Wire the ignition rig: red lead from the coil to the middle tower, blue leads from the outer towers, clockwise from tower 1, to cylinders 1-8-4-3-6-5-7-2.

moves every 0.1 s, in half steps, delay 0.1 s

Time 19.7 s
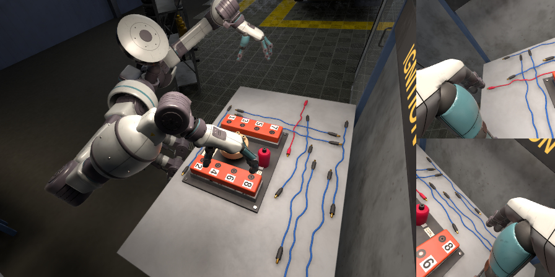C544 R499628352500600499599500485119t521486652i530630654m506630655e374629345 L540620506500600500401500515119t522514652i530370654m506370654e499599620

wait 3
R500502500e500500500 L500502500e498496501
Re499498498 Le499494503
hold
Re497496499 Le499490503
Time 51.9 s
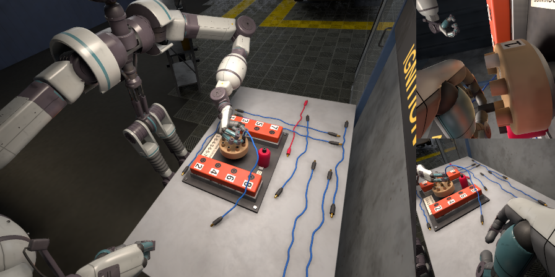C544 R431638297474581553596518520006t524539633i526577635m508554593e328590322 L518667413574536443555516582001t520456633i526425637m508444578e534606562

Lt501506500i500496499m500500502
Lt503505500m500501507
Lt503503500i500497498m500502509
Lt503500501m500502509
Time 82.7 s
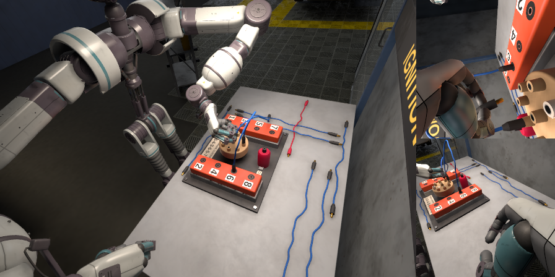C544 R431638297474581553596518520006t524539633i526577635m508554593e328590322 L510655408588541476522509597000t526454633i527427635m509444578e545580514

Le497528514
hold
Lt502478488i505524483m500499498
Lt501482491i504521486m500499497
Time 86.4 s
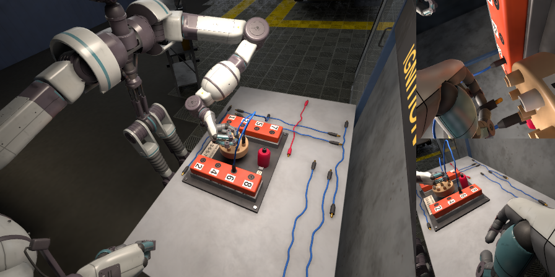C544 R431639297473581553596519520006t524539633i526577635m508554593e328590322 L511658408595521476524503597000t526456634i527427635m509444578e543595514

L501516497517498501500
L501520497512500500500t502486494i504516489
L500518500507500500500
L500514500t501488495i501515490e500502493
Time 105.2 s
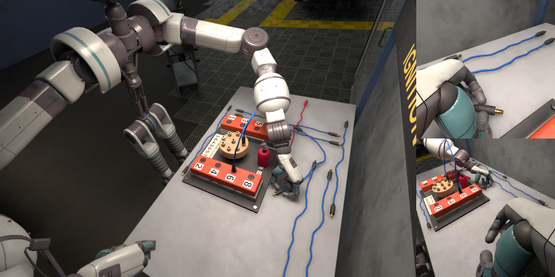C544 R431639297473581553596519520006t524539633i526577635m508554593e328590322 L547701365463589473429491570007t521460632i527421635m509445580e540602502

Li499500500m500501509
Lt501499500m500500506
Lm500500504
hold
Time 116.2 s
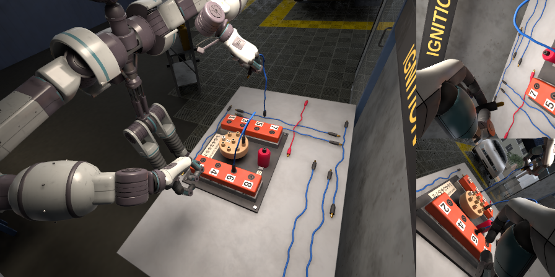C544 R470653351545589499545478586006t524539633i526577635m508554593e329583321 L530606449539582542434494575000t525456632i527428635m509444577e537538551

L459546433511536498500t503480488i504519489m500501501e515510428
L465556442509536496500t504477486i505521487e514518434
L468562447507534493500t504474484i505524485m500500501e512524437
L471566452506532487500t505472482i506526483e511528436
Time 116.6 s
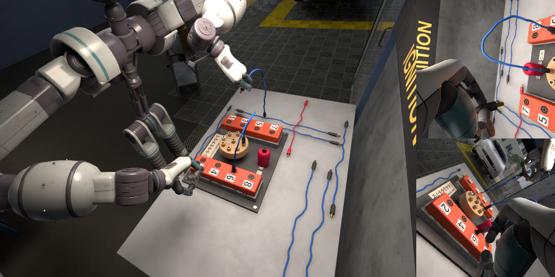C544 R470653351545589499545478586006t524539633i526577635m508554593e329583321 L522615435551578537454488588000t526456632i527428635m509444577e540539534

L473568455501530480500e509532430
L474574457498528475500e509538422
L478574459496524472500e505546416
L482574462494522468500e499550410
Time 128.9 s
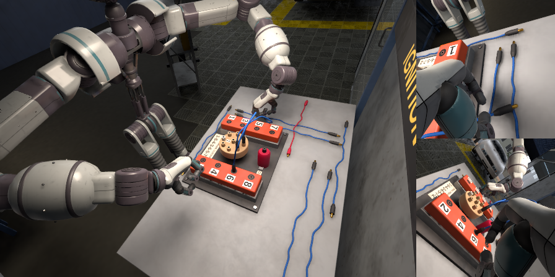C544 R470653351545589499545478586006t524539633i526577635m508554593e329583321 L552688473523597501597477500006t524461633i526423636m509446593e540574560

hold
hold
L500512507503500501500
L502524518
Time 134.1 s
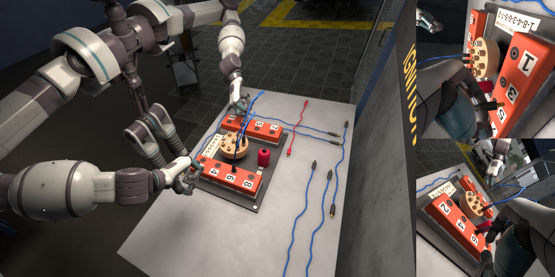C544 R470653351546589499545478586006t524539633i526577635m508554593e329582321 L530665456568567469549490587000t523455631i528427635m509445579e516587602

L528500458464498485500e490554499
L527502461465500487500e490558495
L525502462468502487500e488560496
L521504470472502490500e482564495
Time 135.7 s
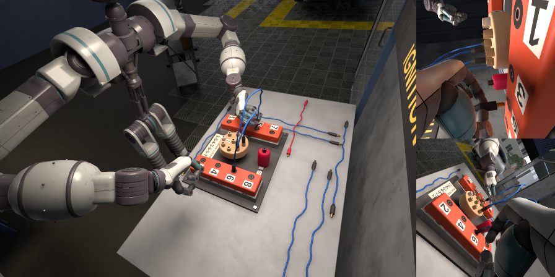C544 R470653351545589499545478586006t524539633i526577635m508554593e329582321 L538669440574543449548519586000t522455631i528427635m509445579e511611598

L500512500
L500506500
hold
L500504500
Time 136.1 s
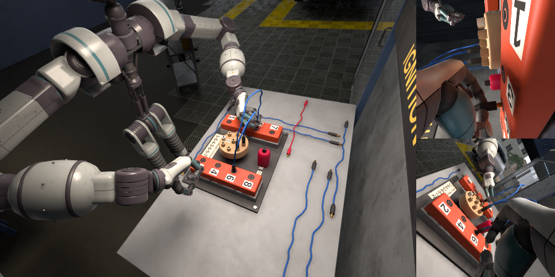C544 R470653351546589499545478586006t524539633i526577635m508554593e329582321 L538671440574543449548519586000t522455631i528427635m509445579e511613598

hold
hold
L501506502498500501500
L502510503
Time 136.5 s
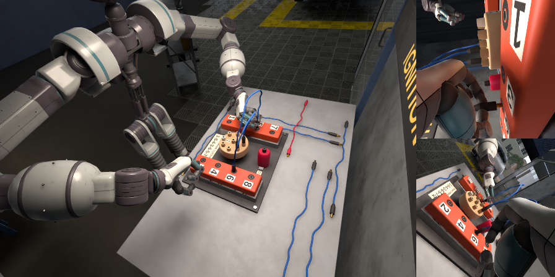C544 R470653351546589499545478586006t524539633i526577635m508554593e329583321 L538671440574543449548520586000t522455631i527427635m509445579e511613598

L502514503498500501500
L502516503498500501500
L502518503497500502500
L503516505
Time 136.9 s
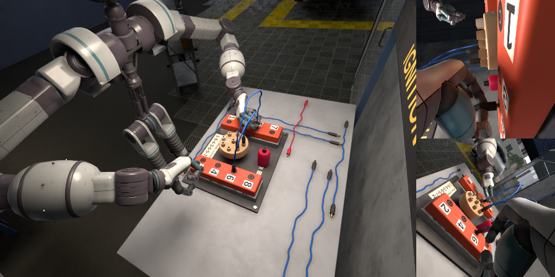C544 R470653351546589499545478586006t524539633i526577635m508554593e329583321 L538673440574543448548522585000t522455631i527427635m509445579e510615599

L501520504
L502522503
L502526503
L505524504
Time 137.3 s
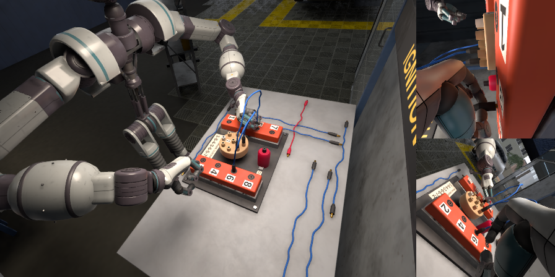C544 R470653351546589499545478586006t524539633i526577635m508554593e329583321 L538674440573543447547523585000t520454630i527427635m509445579e508617599

L503522505
L503526505
L503526505
Lt510475487m500499500
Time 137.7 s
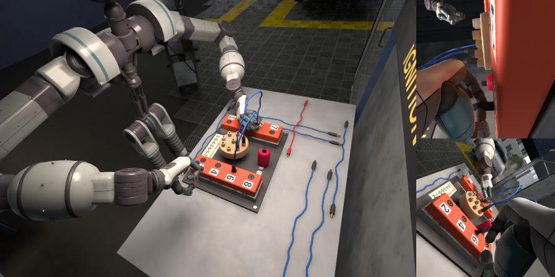C544 R470653351546589499545478586006t524539633i526577635m508554593e329583321 L538675440573543447547523585000t518453629i527426636m509445579e508618599

hold
hold
L503510505e501496502
L503498505
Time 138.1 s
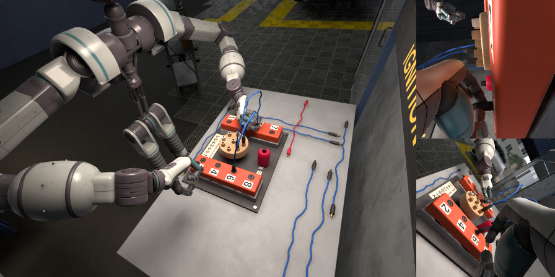C544 R470653351545589499545478586006t524539633i526577635m508554593e329583321 L538676440573543447547524585000t517452629i527426636m509444579e508618599

L502496503
hold
hold
hold
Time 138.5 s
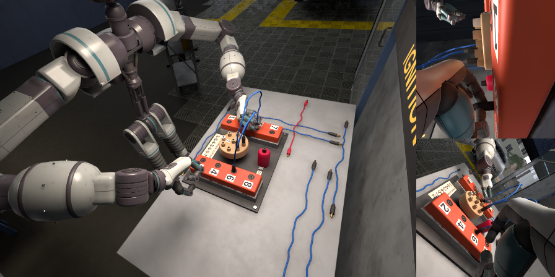C544 R470653351546589499545478586006t524539633i526577635m508554593e329582321 L538675440573544448547523585000t519453629i527426636m509444579e509617599

L500500500500500500500
hold
hold
L499500503
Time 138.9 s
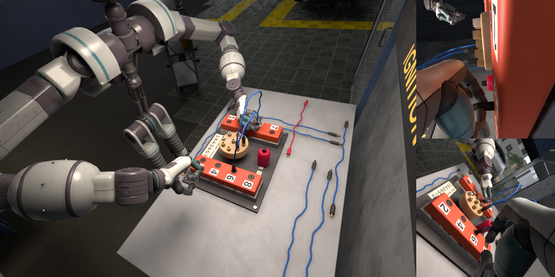C544 R470653351546589499545478586006t524539633i526577635m508554593e329582321 L538675440573543447547523585000t519453630i528427636m509444579e509617598

L500500500
hold
hold
hold
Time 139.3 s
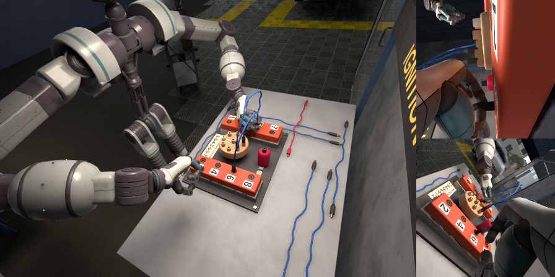C544 R470653351546589499545478586006t524539633i526577635m508554593e329582321 L538675440573543447547523585000t519453630i528427636m509444579e509617598

Lt508476487i505528481
L501500502t504488495i502515492
L503502505t501500500i500501500
Lt500501500i501500500
Li501500500
Lt500501500i500501499
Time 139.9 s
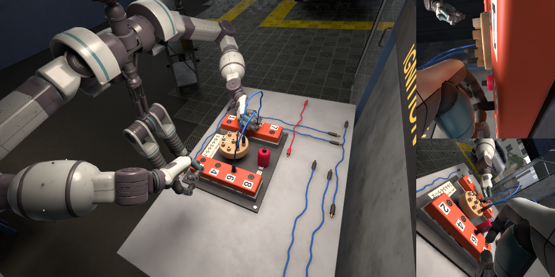C544 R470653351546589499545478586006t524539633i526577635m508554593e329582321 L539675440573543447547523585000t519455630i527425637m509444579e508617599

Lt500501500i499500499
Lt500503500i499499499
L499502503t500503500i500499499
Lt500501500
Lt500499500i500500499
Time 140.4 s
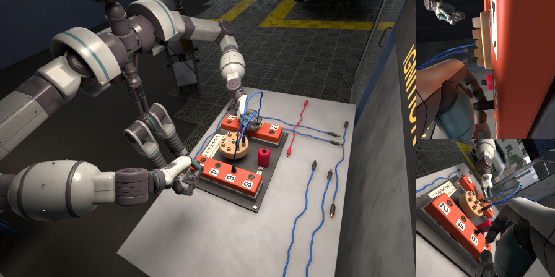C544 R470653351546589499545478586006t524539633i526577635m508554593e329582321 L539675441573543448547523585004t519457630i527422637m509444579e508617599

hold
Li500501499
L493498504
L486494511i500502499
L479488519i501502499
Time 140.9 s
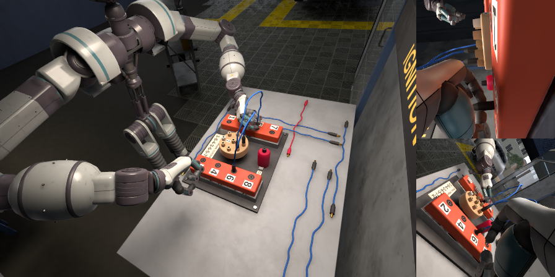C544 R470653351546589499545478586006t524539633i526577635m508554593e329582321 L538675441573543448547523585004t519457630i527422636m509444579e508617599

L473482525502498503500
L475482528505496511500i501503499
L482484531509494521500t501500501i500501500m500501502
L487488532511490528500t503502502i499499500m500501507
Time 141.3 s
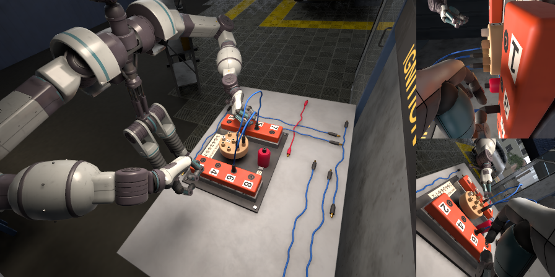C544 R470653351546589499545478586006t524539633i526577635m508554593e329582321 L533672447572548450544523587002t519457630i528424635m509444579e507611603

L493490533511488531500t504503502m500502509
L495492532510488534500t504503502i499499500m500501509
L496492531510490534500t502503502m500500507
L501492528512490533500t501502501
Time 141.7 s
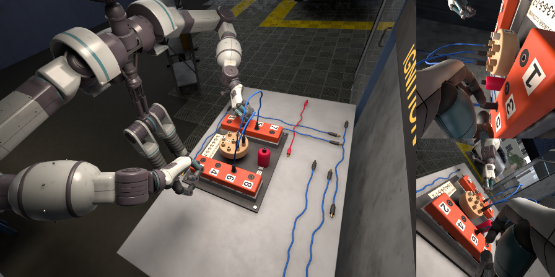C544 R470653351546589499545478586006t524539633i526577635m508554593e329583321 L531670454562567460532525591005t523459632i527423635m509446589e508601606

L506494524512488533500m500500503
L510496520510488534500
L515498516510488534500
L520500513512488533500e520460487
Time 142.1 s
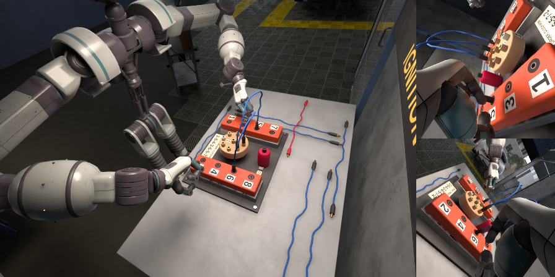C544 R470653351546589499545478586006t524539633i526577635m508554593e329582321 L532670459548583470518524595006t524461633i527423635m509446593e510592608

L524502511512488533500
L527502509512486533500
L529504508511486536500
L530502506510486537500
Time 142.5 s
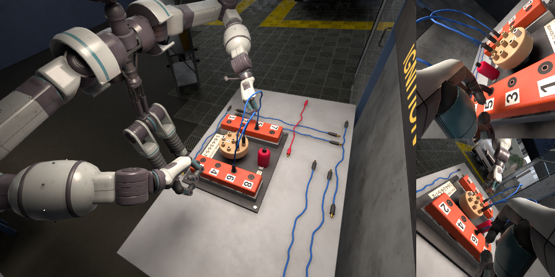C544 R470653351545589499545478586006t524539633i526577635m508554593e329583321 L536671462529594481504519598006t524461633i527423635m509446593e513585605

L530502506508486535500
L529504508507484536500
L530504509506484534500
L531506504505484533500
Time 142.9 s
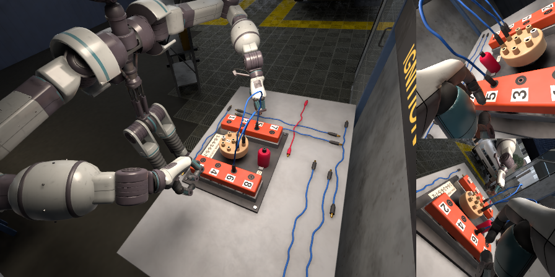C544 R470653351545589499545478586006t524539633i526577635m508554593e329582321 L541672464506599488490513599006t524461633i527423635m509446593e517580601

L531508496503482534500
L534508483501482531500e526498466
L536508472500482526500
L537510454500482522500
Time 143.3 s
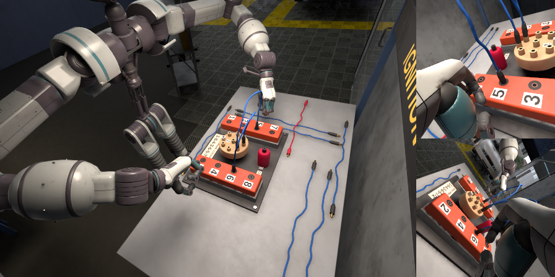C544 R470653351545589499545478586006t524539633i526577635m508554593e329582321 L547673462485598489476507597006t524461633i527423635m509446593e521579596

L538512442499480517500
L540514426499480513500
L542514413498480508500e544506421
L542514403497480507500e547502410
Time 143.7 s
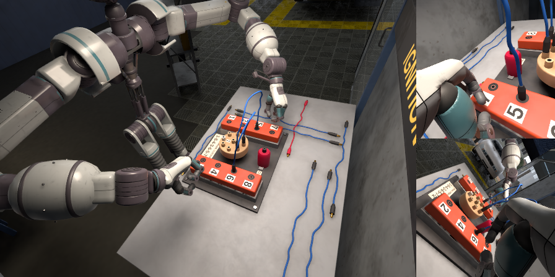C544 R470653351545589499545478586006t524539633i526577635m508554593e329582321 L555676449474596486462504592006t524461633i527423635m509446593e529582584

L544514395496480505500e544504402
L545516392498478504500e539506398
L545514392498478504500e533508397
L545516392498480504500e529512398
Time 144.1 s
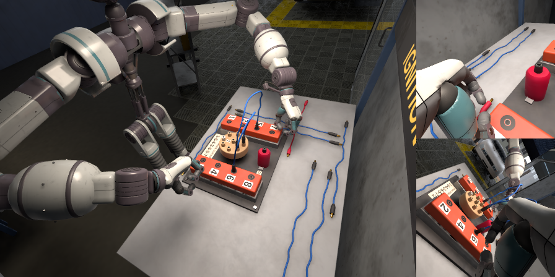C544 R470653351545589499545478586006t524539633i526577635m508554593e329582321 L564679427472594481449502586006t524461633i527423635m509446593e538583564

L545516392497480502500e523514397
L545516392497478502500e518516395
L546514391497478502500e513518396
L545516392497480502500e508522395
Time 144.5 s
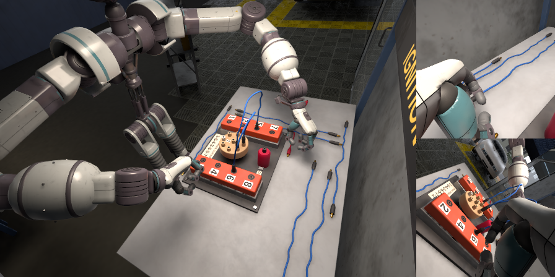C544 R470653351546589499545478586006t524539633i526577635m508554593e329582321 L573682405471592475437501577006t524461633i527423635m509446593e543586543

L545518392495480503500e502524394
L547512393494478502500
L545518392496478501500
L545518392496478501500
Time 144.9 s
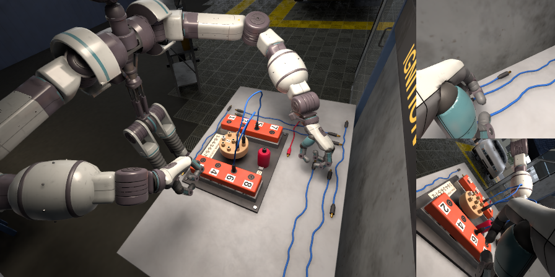C544 R470653351545589499545478586006t524539633i526577635m508554593e329582321 L582686382471590468426500567006t524461633i527423635m509446593e544591520

L545514392496478501500e475530380
L542520399497480502500e468532380
L539524406496482501500e460540383
L531536427497484499500e457546401
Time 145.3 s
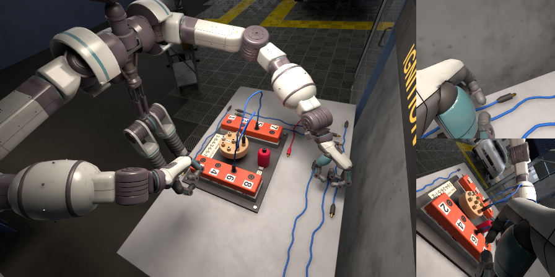C544 R470653351545589499545478586006t524539633i526577635m508554593e329582321 L591688360473589462418499557006t524461633i527423635m509446593e539598496

L524536449497488499500e463540424
L516526473e474526453
hold
hold
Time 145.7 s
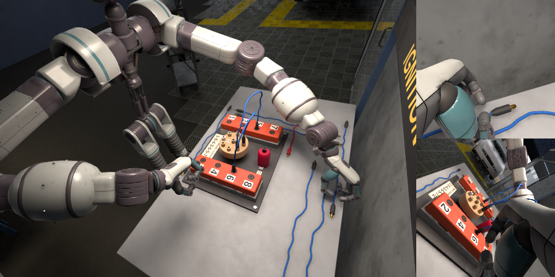C544 R470653351545589499545478586006t524539633i526577635m508554593e329583321 L595695351475588460414499551006t524461633i527423635m509446593e532607479

L504498502
hold
hold
L496504491499498498500
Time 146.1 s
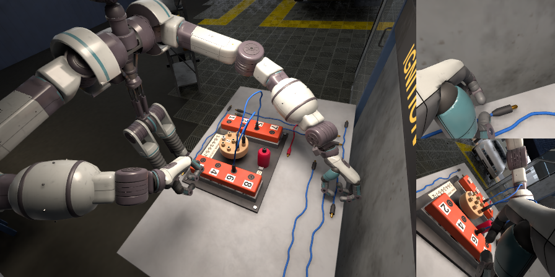C544 R470653351545589499545478586006t524539633i526577635m508554593e329583321 L595695351476588459414500551006t524461633i527423635m509446593e531607479

L488510482
L480518473500498500500
L479522468500496500500
L484524472
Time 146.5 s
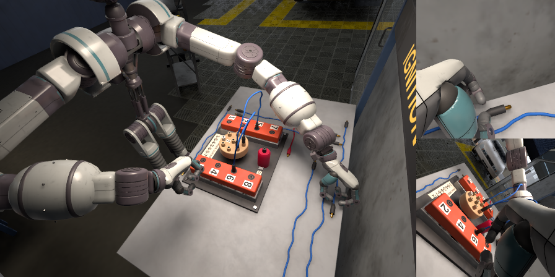C544 R470653351545589499545478586006t524539633i526577635m508554593e329583321 L593697347476588459413500550006t524461633i527423635m509446593e530608476

L489528483
L497524495
L499518498
L500516500
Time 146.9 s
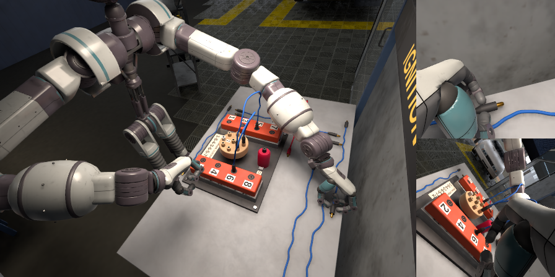C544 R470653351546589499545478586006t524539633i526577635m508554593e329582321 L591702344477588458413500549006t524461633i527423635m509446593e526612471

hold
Lt500500501
Lt499501502
hold
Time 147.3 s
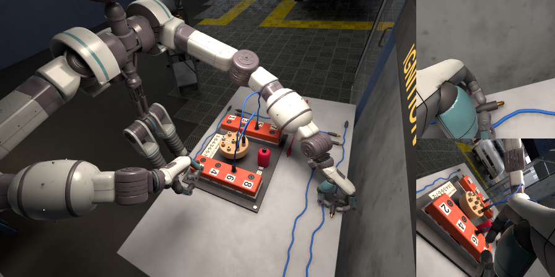C544 R470653352546589499545478586006t524539633i526577635m508554593e329583321 L591702344477588459413500549006t525461632i527423635m509446593e525613470

Lt499497501i500503500
Lt499496501i500505500
hold
Lt499500501i500500501
Lt500489496i502511495m500500498
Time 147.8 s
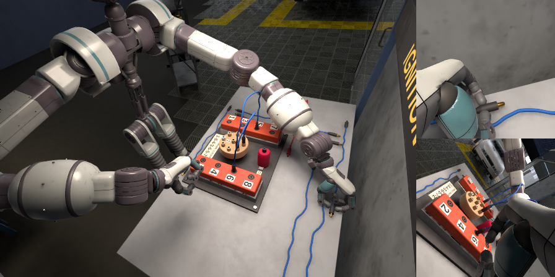C544 R470653352546589499545478586006t524539633i526577635m508554593e329583321 L591702344477588459413500549003t525459633i527426635m509446593e525613470

Lt502478489i504521487m500501496
Lt503470483i506527481
Lm500500496
Lm500500496
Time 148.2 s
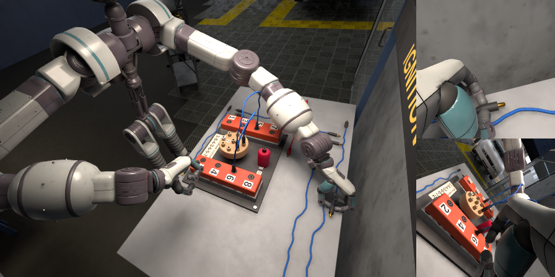C544 R470653352546589499545478586006t524539633i526577635m508554593e329583321 L591702344477588459413500549000t526457632i528429634m509447589e525613470

Li505526483m500500496
Lm500500496
Lt504471483i506527482m500500496
hold
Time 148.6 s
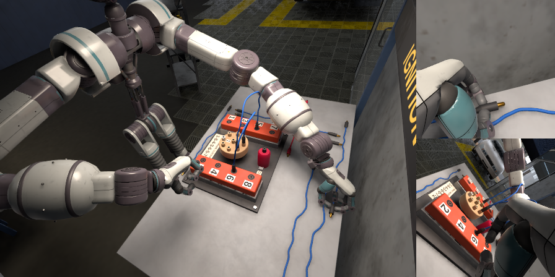C544 R470653352546589499545478586006t524539633i526577635m508554593e329583321 L590702344477588459413500549000t525457632i527429634m509447585e525613470

L502502499m500500497
L502484499
L502452503506504494500t504470482m500499498e526448519
L502416511515510490500e537416524
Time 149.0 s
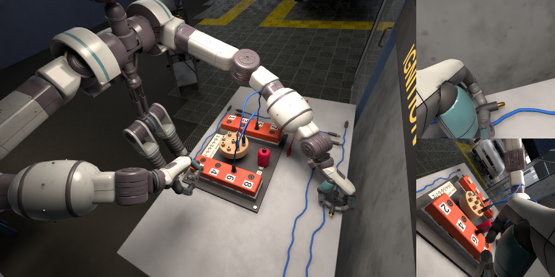C544 R470653351545589499545478586006t524539633i526577635m508554593e329582321 L591701344477588459413500549000t525457632i527428635m509446581e526611471

L500388519522516486500e538398525
L497388528529522481500i506528481m500498498e532398524
L498384530532524479500e529396522
L500384533532524477500e521396522
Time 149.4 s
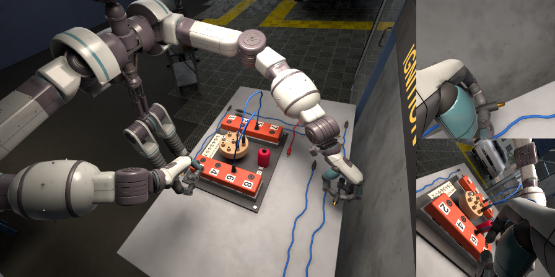C544 R470653351546589499545478586006t524539633i526577635m508554593e329582321 L591682348483595473418502558000t525456633i527428635m509445580e534592476

L499392539531526478500e518402524
L501390545530526476500e514402529
L498392549527526475500e510406534
L499396553526528474500e509408539
